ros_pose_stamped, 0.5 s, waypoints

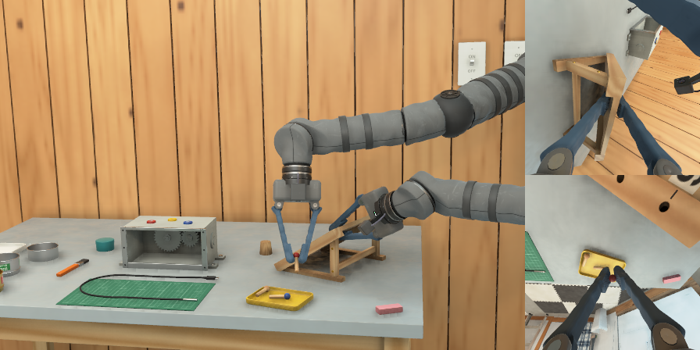R 739 -248 81, 16 26 -95, -93 37 -5, 7. L 592 -331 99, 32 -83 -45, 24 -39 89, 2. Camera 1393 1116 535, -39 -90 -18, -92 40 -3
right_pose: {position: {x: 0.7387, y: -0.2479, z: 0.0809}, orientation: {x: -0.556, y: 0.817, z: 0.065, w: 0.141}}
right_gripper: {position: 0.0066}
left_pose: {position: {x: 0.5922, y: -0.3313, z: 0.0995}, orientation: {x: 0.830, y: 0.190, z: 0.073, w: 0.519}}
left_gripper: {position: 0.0022}

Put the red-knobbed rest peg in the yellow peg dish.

right_pose: {position: {x: 0.7458, y: -0.2171, z: 0.0336}, orientation: {x: -0.487, y: 0.854, z: 0.090, w: 0.160}}
right_gripper: {position: 0.0002}
left_pose: {position: {x: 0.5916, y: -0.3297, z: 0.0902}, orientation: {x: 0.834, y: 0.192, z: 0.071, w: 0.513}}
left_gripper: {position: 0.0002}
